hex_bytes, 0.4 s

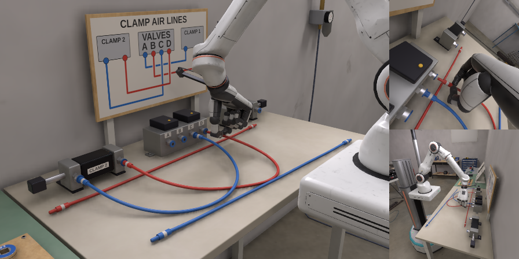R 85 438 1119, -8 100 -5, 65 9 75, 0, tips 25 55 155, 26 75 157, 9 64 88, -14 62 79, -31 60 72. Base. Camera 473, 0 34 94, 100 1 0

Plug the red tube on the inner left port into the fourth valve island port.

84A8077FF7EC80C7FCFFF800800800800800800800800800800800800800800800800800800
